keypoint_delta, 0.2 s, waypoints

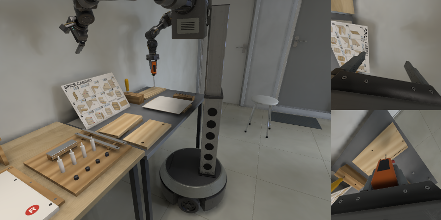R -120 298 1659, 0 100 0, 85 0 52, 42. L -486 31 986, -64 57 51, -45 -82 36, 110. Base. Camera 1279, -1 40 91, 100 3 0

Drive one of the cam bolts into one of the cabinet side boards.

R506499556507501512495500491 L500501498500500501500500501
